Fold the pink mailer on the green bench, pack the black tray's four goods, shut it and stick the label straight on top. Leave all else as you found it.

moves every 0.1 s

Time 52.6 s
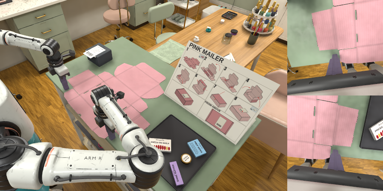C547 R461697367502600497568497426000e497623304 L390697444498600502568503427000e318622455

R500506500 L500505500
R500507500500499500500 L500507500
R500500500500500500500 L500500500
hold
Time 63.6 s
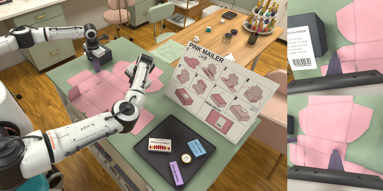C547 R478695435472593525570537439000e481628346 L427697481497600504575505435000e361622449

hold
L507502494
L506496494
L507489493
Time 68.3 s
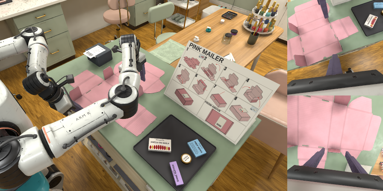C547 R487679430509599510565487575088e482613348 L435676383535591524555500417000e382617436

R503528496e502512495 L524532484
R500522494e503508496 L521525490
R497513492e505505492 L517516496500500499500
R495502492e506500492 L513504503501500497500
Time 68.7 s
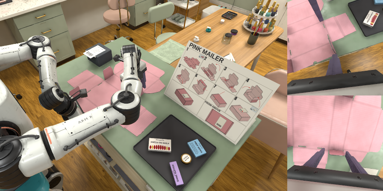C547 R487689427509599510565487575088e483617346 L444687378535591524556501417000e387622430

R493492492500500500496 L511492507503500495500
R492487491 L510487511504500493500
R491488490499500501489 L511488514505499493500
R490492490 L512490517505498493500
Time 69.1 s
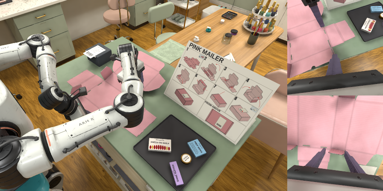C547 R485684424510599511565485574080e486615342 L448683381542586528555500417000e387620430

R489495490498500502491 L514491519505498493500
R490496490 L514494520505497493500
R491498490496500503490 L515496521506496493500
R490498489495500504500 L515497521506496492500
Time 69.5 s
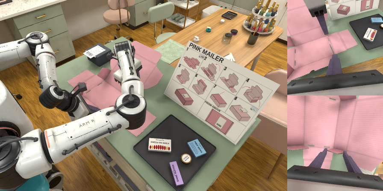C547 R482680422509599511565486574065e487613340 L453679388550579536558500419000e387618431

R488499487494500505497 L515497520506495492500e501496500
R487499485494500505500 L515499520507495493500
R486501484494499505500 L515502520507495493500
R486504484495499505500 L512504517505496494500
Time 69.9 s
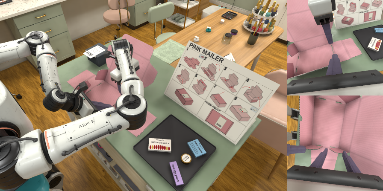C547 R478677416505600505566493575063e488613339 L459677395557569546563500422000e388617430

R486506484495500504500 L509506513504497496500
R486509484495500504500 L505506508502498498500
R487511486 L502506504
R492512490
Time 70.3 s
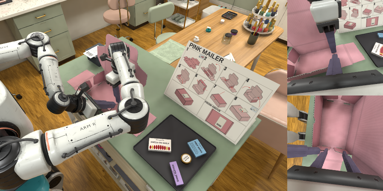C547 R472679410501600501566498575062e489614336 L462677398559563550565499424000e388618430

R497511496498500501491
L495499497
R498510498498500501489 L489490492
R498509499 L476482495497497503500e497490505
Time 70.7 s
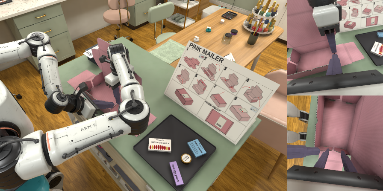C547 R471680409501600501566499575049e489615336 L460676397558564550565500424000e388617430

R498507499499500501497 L460480503494494506500e489487514
R498508499 L449483517491492510500e478474525
Re500503500 L443487529489491512500e464463534
R497508498 L446492541488493513500e446472541
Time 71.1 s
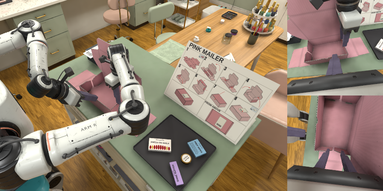C547 R471680409501600501566499575047e489615336 L439668402545577546572499431000e379606440

L453498550488496513500e431490543
L459501555488498512500e424497536
L461502557488499512500
L463502558487499512500
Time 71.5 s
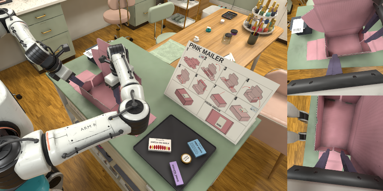C547 R471680409501600501566499575047e490615336 L420667425529590532575500434000e346604455

L464502559487499512500
L467508558489500511500
L472516557490500510500
L478525556492500510500e483507499
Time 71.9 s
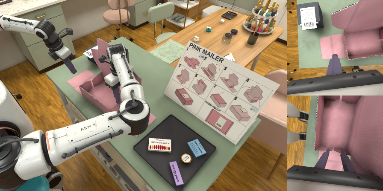C547 R471680409501600501566499575047e489615336 L406671450513598515575500434000e323607457

L484533555493500510500e498508500
L487538555493500510500e510511501
L488539554494500509500
L492526537497500506500
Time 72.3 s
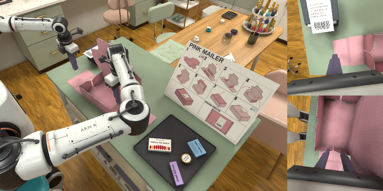C547 R471680409501600501566499575047e489615336 L399684471501600504575502434000e326612457

L497510514
hold
L501500500
L501501501
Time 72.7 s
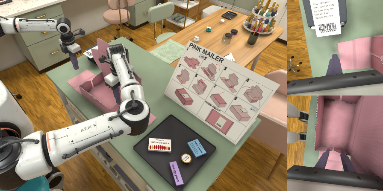C547 R471680409501600501566499575047e489615336 L398689478497600502575504434000e327613457

L501511501
L501523501
L501525501
L501518500
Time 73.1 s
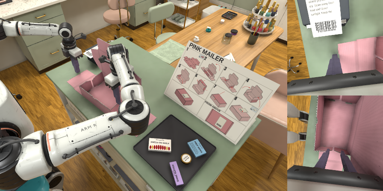C547 R471680409501600501566499575047e489615336 L398696478497600502575504434000e328616457

L500509500
L501505500
L503505498500500500500
L506504495
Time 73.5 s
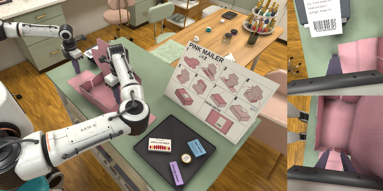C547 R471680409501600501566499575047e489615336 L398697478497600503575504434000e329617457

L509504493
L511504490
L509504492
L508503492
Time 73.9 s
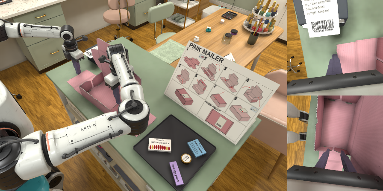C547 R471680409501600501566499575047e489615336 L399697477496600504576506435000e330617457

L508497492497501497500
L508490492495501495500
L507484495491500490500
L509482493486501484500e476498499
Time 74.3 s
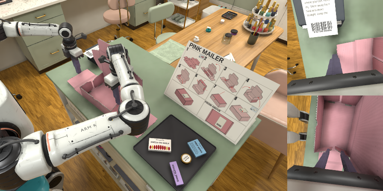C547 R471680409501600501566499575047e490615336 L401694475503600498576497435000e327616457

L511484491485500480500e473502498
L514486489487499479512e471505496
L517484486492499481500
L521480483497498484540
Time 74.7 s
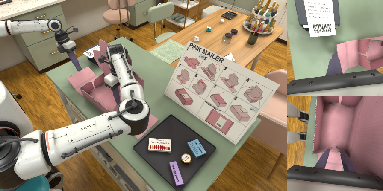C547 R471680409501600501566499575047e490615336 L405687472530594482571465439000e315617455

L525474483503497488540
L527472484506496492538
L529473485507496494500
L529479483505497495500
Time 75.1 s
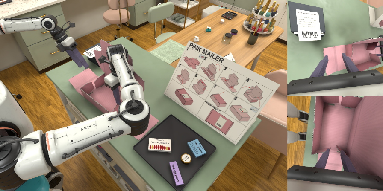C547 R471680409501600501566498575047e490615336 L416675465544590491569460440060e313615455

L529486481503498494500
L529492481500498492500e509498502
L528501482498497489500e503505500
L527507484497497487500e500511499
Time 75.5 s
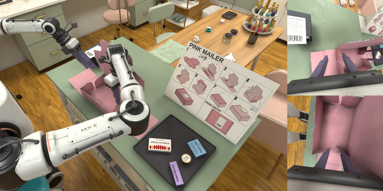C547 R471680409501600501566498575047e490615336 L427671458552585495567455441060e317615456

L524514486499496489500e502512499
L520518490502496492496e505514499
L515517494506496497500e509510500
L509514498511496501490e514504501
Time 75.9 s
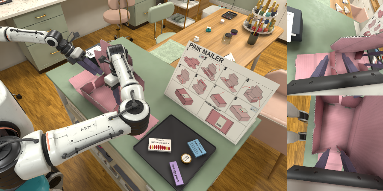C547 R471680409501600501566498575047e490615336 L437678453564577501564448444056e319620455

L506510500513497504500
L503508503514497505495
L502507503514496505500
L501507502513497504494
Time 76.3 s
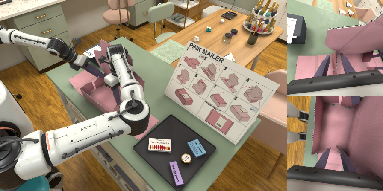C547 R471680409501600501566498575047e490615336 L439681453558579520570464438045e326621456

L501507503513497503500
L500508503514498503493
L500507503514498503500
L500507503514498503495
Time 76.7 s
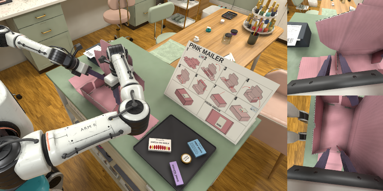C547 R471680409501600501566498575047e490615336 L439684454553576538573481435032e333624455

L499507503514498501500
L498507503513499500495
L498506504512499498500e506507498
L497507505512499497494
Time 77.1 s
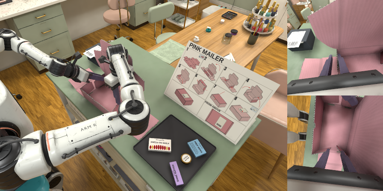C547 R471680409501600501566498575047e490615336 L438686455553566553574493434023e338627454

L497508506512499496500
L497508506511499496500
L496507506507498498500
hold
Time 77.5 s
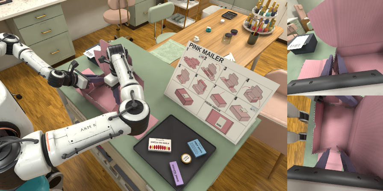C547 R471680409501600501566499575046e489615336 L438688455557554562574499433019e338632453

L497505505
L497505505500498502500
hold
hold
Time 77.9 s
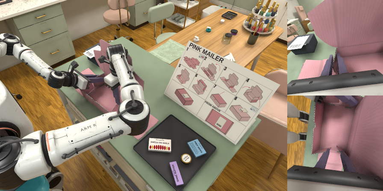C547 R471680409501600501566499575046e489615336 L438688455557553563574500433019e339632453

L500506502
L503506499499499501500
L505507497499500501500
L505508496
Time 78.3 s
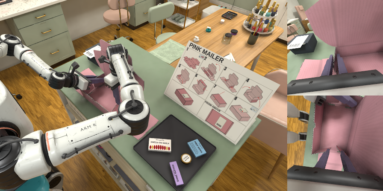C547 R471680409501600501566499575046e489615336 L439689455557554563574500433017e340633452

L504508497
L502507499
hold
hold
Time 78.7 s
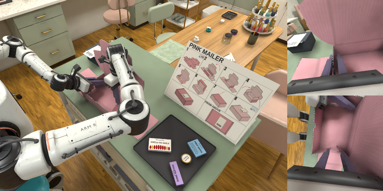C547 R471680409501600501566499575046e489615336 L440691454556554562574500433017e341635452

hold
R501501500500500500500
hold
hold
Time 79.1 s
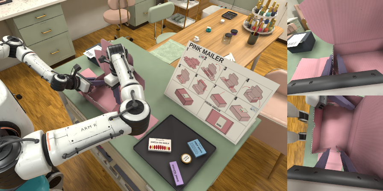C547 R471680409501600502566498575047e490614336 L440691454556554562574500433017e341635452

R499502500
hold
L500501500
L500502500
L500504500
L500508500
L500510500
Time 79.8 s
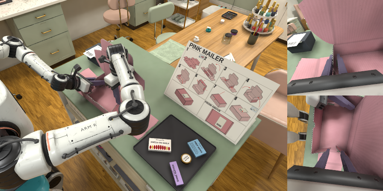C547 R471680409501600501566498575047e490614336 L440692454556555562574500433017e341635452

L499509500501500500483
hold
hold
L500507501
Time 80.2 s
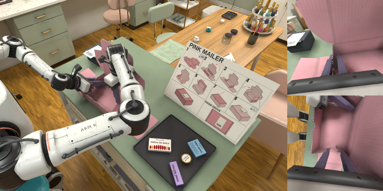C547 R471680409501600502566498575047e490614336 L440693453556556561574500433017e341635452

hold
hold
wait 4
L500501501500500500500
hold
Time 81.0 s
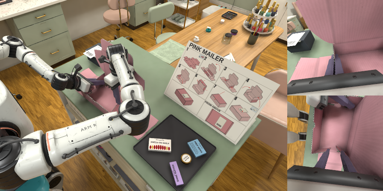C547 R471680409501600501566498575047e490615336 L440693453555557561574500433003e341635452

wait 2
R499504501 L501501500500500500510
R499505501 L501501501
L501504502502500499500
R500505500 L502507503503500498500
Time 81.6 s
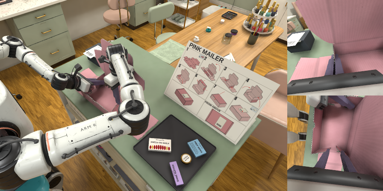C547 R471680409502600502566498575046e490615336 L440692454556556561574500433012e341635452

L502508504
L501509503501499499500
L501508504
L502508503502500498487
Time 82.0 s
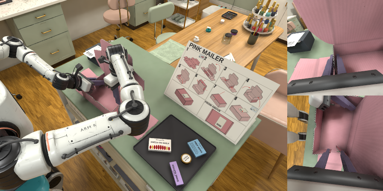C547 R471680409502600502566498575046e490615336 L441693455556557561574500433013e342635451

L501507503
hold
hold
hold
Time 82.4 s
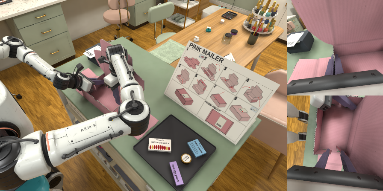C547 R471680409502600502566498575046e490615336 L441693455556557561574499433003e342635451

hold
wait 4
L495506505
L491506508
L487506512
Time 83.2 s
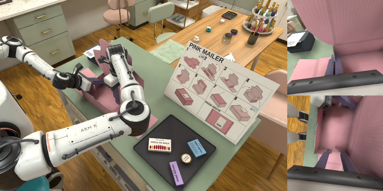C547 R471680409501600502566498575046e490615336 L440693456555557561575500433003e341635452

L487506513
L488506513e485498502
R502501499499503500494 L489507512
R506487495499515501500 L494508507
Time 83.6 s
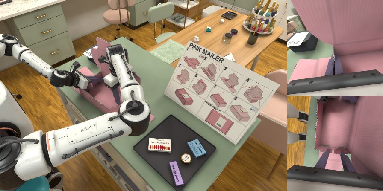C547 R471680408501600501569498572047e490615336 L436693460555557561574500433003e336633453

R510472490499528501474 L500510502
R518474482499537500500 L501510500
R524487474499541500461 L501510500
R529497471499543500500e511497471
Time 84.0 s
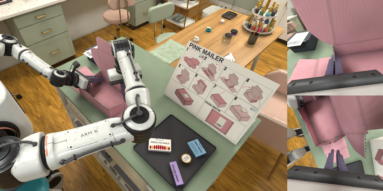C547 R479670399502600500597498524005e493611328 L436693460555557561574500433003e336633453

R531504472499544500489e509500472
R534516474499544500500e507506473
R537529475499544499500e505512475
R541541476499543499500e504514476
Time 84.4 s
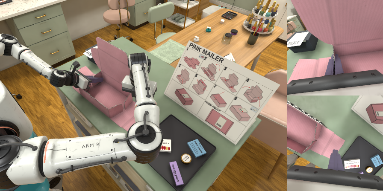C547 R495679388502600498591497458000e497614315 L436693460556557561574500433003e336633453

R539544479499540499500
R525528488500525499500
R509509496500509499500
hold
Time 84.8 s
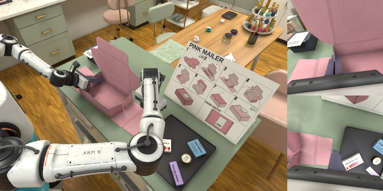C547 R503689383502600497574497432000e497618310 L436693460556557561574500433003e336633453

hold
hold
hold
R500502502
R500502503
